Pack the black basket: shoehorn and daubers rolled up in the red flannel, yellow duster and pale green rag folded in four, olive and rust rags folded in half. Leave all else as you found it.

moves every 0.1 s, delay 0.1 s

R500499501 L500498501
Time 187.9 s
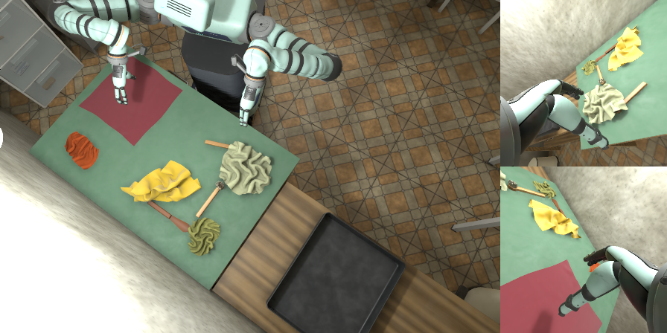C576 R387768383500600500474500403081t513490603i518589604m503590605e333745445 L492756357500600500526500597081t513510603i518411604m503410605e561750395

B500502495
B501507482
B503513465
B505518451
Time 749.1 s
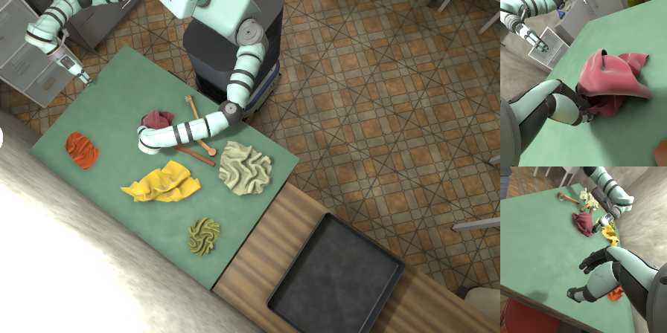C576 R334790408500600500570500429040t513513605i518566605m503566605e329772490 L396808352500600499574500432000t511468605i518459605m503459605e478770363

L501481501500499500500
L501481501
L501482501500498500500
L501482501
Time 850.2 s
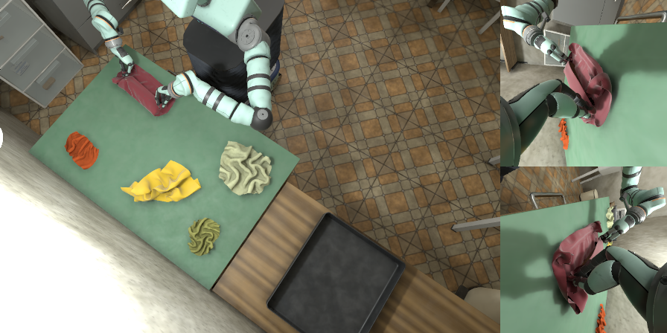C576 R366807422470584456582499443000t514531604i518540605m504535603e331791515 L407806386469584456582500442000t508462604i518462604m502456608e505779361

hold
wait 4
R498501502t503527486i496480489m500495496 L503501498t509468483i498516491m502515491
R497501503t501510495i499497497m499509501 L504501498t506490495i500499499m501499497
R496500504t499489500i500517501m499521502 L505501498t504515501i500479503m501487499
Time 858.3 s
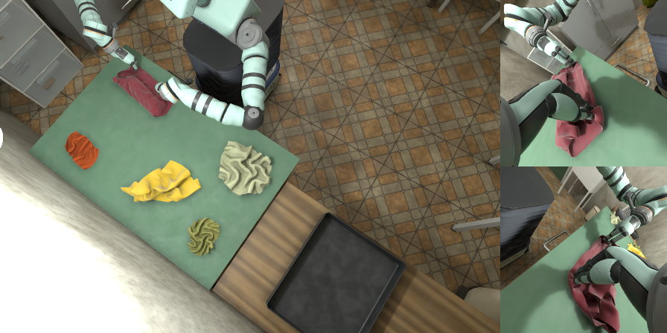C576 R374808431500600500582500443000t512536605i519543606m504542606e328782508 L410808397500600500582500443000t511466606i518459605m503460606e497775360

hold
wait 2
R500494501 L501494500
R499490500 L501490499
R498488499 L502488499
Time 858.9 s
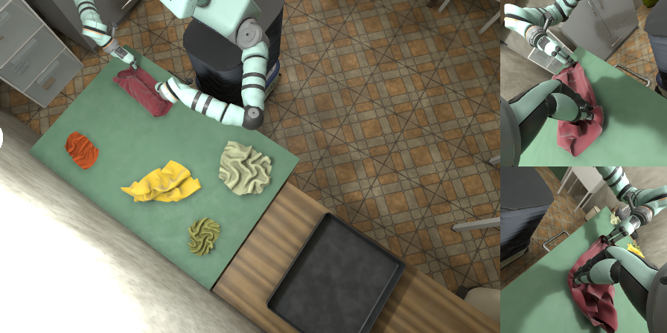C576 R373806431500600500582500443000t512536605i519543606m504543606e328781508 L410806397500600500582500443000t511466605i518460605m503460606e497774360

R498487499 L502488498
R497487498 L500488497
R496489497 L499488495
R496490495 L499489494
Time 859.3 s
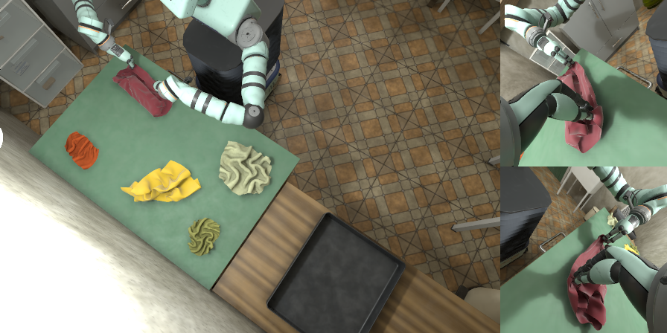C576 R372802429500600500582500443000t512536605i519543606m504543606e328778506 L410801395500600500582500443000t511466605i518460605m503460606e497771360

R496490495 L499490493
R494491494 L497492493
R494493493 L496494492
R494494492 L495495491
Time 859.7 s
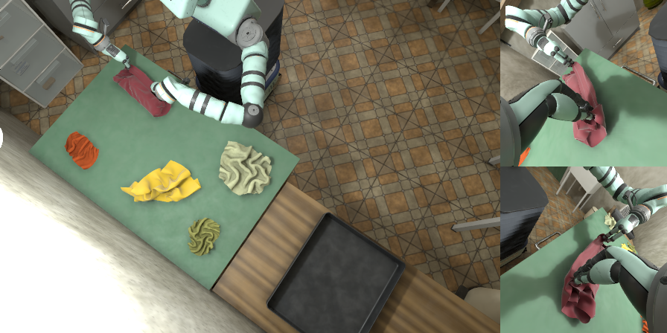C576 R369798426500600500582500443000t512536605i519543606m504543606e328777503 L409798391500600500582500443000t511466605i518460605m503460606e496770360

R494495491 L495496491
R495496492 L495497492
R495497494 L496497493
R498497496 L498498496
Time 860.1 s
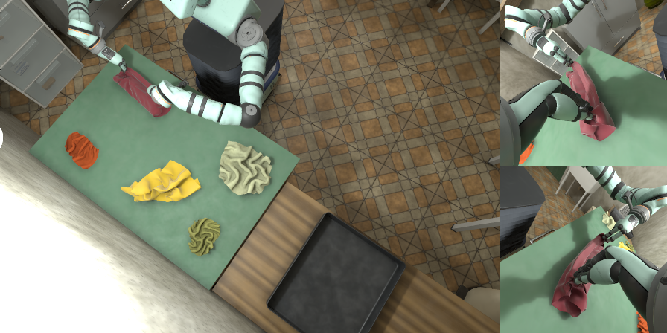C576 R366797423500600500582500443000t512536605i519543606m504543606e328778500 L406798387500600500582500443000t511466605i518460605m503460606e494770360

hold
hold
hold
R500499501
hold
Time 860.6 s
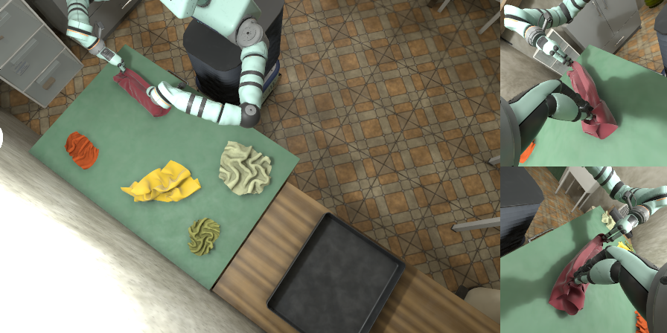C576 R366797422500600500582500443000t512536605i519543606m504543606e328778500 L406798387500600500582500443000t510466605i518460605m503459606e494770360

hold
hold
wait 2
R499499497501500500500 L499499497501500499500
R496499494502500499500 L497499493502500499500
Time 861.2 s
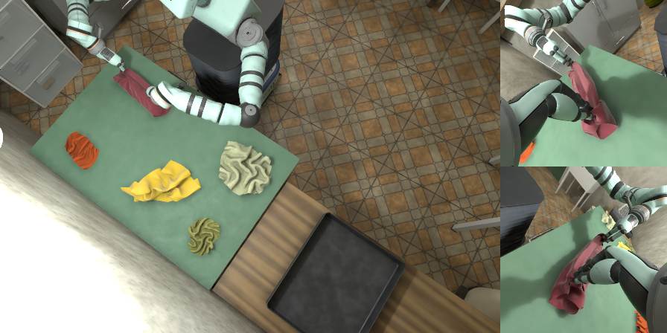C576 R366797422500600500582500443000t512536605i519543606m504543606e328778499 L406798387501600501582500443000t510466605i518460605m503459606e493770360

R494500492502500498500 L495500490502500499500
R494500491502500498500 L495500490502500498500
R494500492503500499500 L495500491502500498500
R494500492503501499500 L494501491502500499500
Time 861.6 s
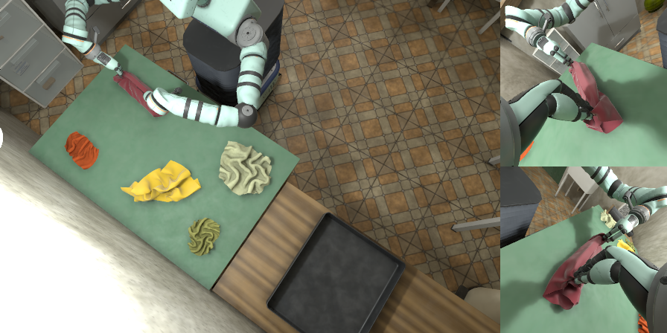C576 R363798418503600505582500443000t512537605i519543606m504543606e328778495 L403798382503600504582500443000t510466605i518460605m503459606e490771361

R494501491503500498500 L494501490503500498500
R494502491504500497500 L495502490505500497500
R494502491505500496500 L494502491505499497500
R494503491505500496500 L494503491505499496500
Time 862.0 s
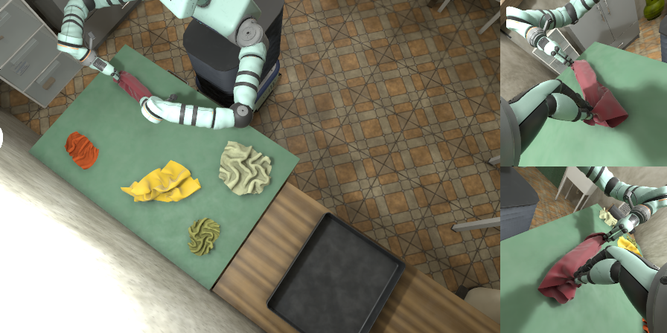C576 R360799414508599511582500443000t512537605i519543606m504543606e329779489 L400800378507599511582500443000t510466605i518460605m503459606e486772361

R495504492505500497500 L495504491505500496500
R495505493505501497500 L495505492505500497500
R496505494505501497500 L496505494505500497500
R497503495504500498500 L498504496504500497500
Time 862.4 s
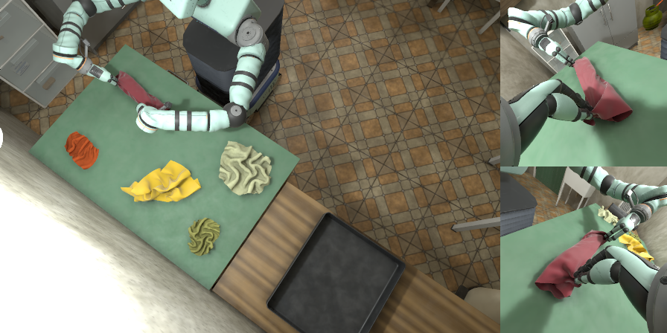C576 R357802410514597519582500442000t512537605i519543606m504543606e330779484 L398802375513597519582500443000t510466605i518460605m503459607e480773362

R499501498502500499500 L500501498m502515491
hold
L501498501
hold
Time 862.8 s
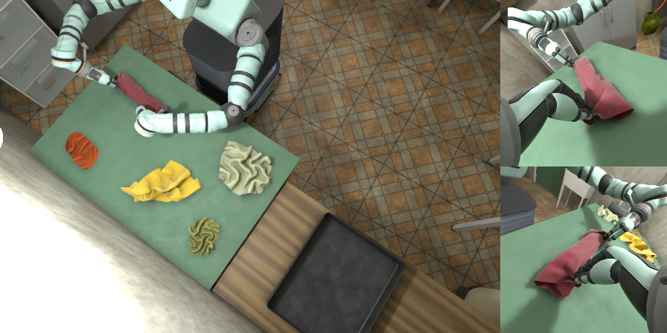C576 R357803410515597521582500442000t512537605i519543606m504543606e331779482 L397803374515597521582500443000t510466605i518460605m503459607e479773363

hold
hold
hold
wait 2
R500500499501500499500 L500500499501500499500
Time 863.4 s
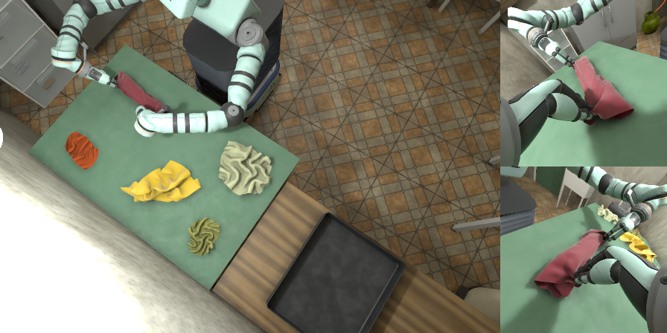C576 R357803410515597521582500442000t512537605i519543606m504543606e331779482 L397803374515597521582500443000t510466605i518460605m503459607e479773363

R499503497503500498500 L499503497503500498500
R498504496503500498500 L499504497503500498500
R499503497503500498500 L499504497503500498500
R499503498503500498500 L499503498503500498500
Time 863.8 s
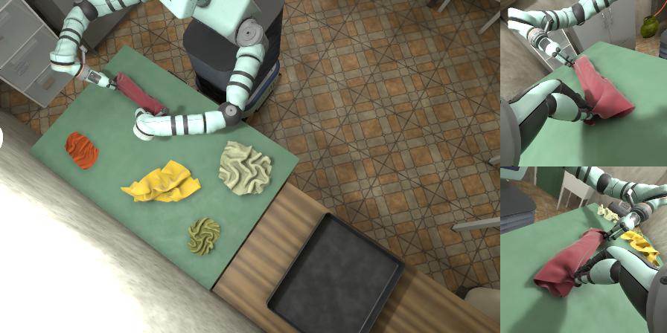C576 R356805408518595525582500442000t512537605i519543606m504543606e332780480 L396805372518595525582500443000t510466605i518460605m503459607e477774364

R499504498502500498500 L499504499502500498500
R499505498502500499500 L500505499502500499500
R500505499502500499500 L500505499502500499500
R500504499502500499500 L500504499502500499500
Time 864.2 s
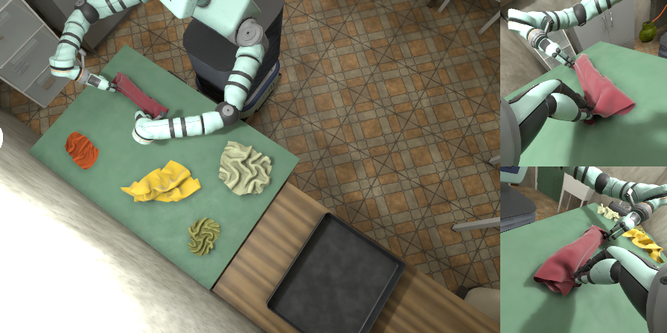C576 R355807407520594529582500442000t512537605i519543606m504543606e333781477 L396808372520594529582500443000t510466605i518460605m503459607e474776364

R500504500502500499500 L501504500502500499500
R500502500 L501502500501500499500
hold
hold
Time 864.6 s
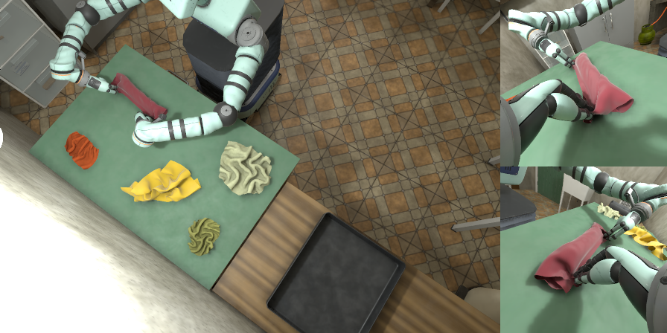C576 R355809407521593530582500442000t512537605i519543606m504543606e333782476 L395809372521593530582500443000t510466605i518460605m503459607e473776365

hold
hold
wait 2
R500499501t506536480i496478488m500488492 L502499500t507465481i496521488m502513492
R499499501t503520491i498490495m499498496 L503500499t505480491i499509495m501502496
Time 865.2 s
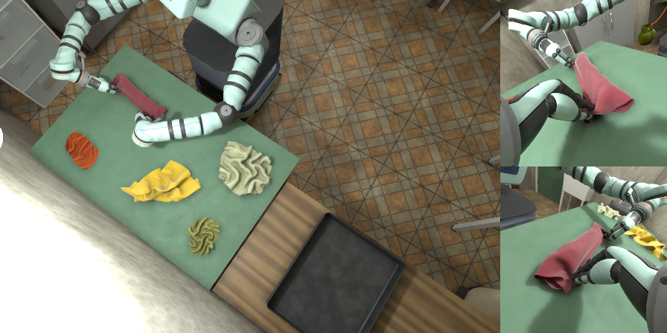C576 R355809407521593530582500442000t512537605i519543606m504543606e333782476 L395809371521593530582500443000t510466605i518460605m503459607e473776365

R498499501t501494499i499509500m499512500 L503499497t503504498i500489501m501488498
R497499501t501481500i499516500m500517500 L503499497t502517499i499481500m500482500e495506502
R497498501t502477499i499519499m501515499 L502498497t501519499i496478500m501486499e495508503
R497497501i499513499m501512499 L502497497i497486499m500489500e495506502
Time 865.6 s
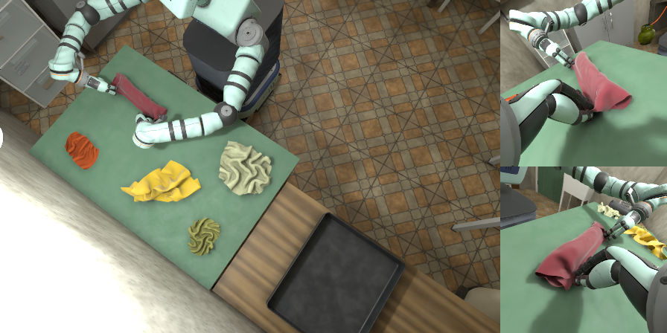C576 R353809407521593530582500442013t512529605i518553606m503555606e333781476 L396809370521593531582500443014t513473604i519447605m503446606e473778365

R497496500t500493499i500505499m500505499 L502496497499500501500t500506500i499495500m500496500e496502502
R498495500499500501500t500499500i500499500m500500501 L502495497498500501500i500501500m500498500
R499491500497500502500m500498501 L502491499498500502500
R500489501496500502500 L501489500497500502500t500499500
